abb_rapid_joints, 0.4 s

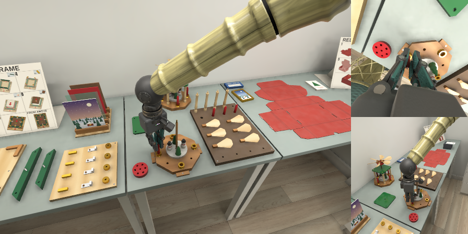R joints 131 4 56 114 -56 -52 40, 538 160 76, -1 0 -100, 71 -70 -1, 12. Torso joints 538. Camera 133 14 574, 74 13 -66, 17 -99 0
MoveAbsJ [130.6,3.8,56.0,114.0,-55.8,-51.8,39.7], vmax, fine, tool0;
g_MoveTo 11.5;
Set_torso [537.6];

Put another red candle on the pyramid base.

MoveAbsJ [130.4,4.3,56.6,114.1,-56.1,-52.4,40.0], vmax, fine, tool0;
g_MoveTo 25.9;
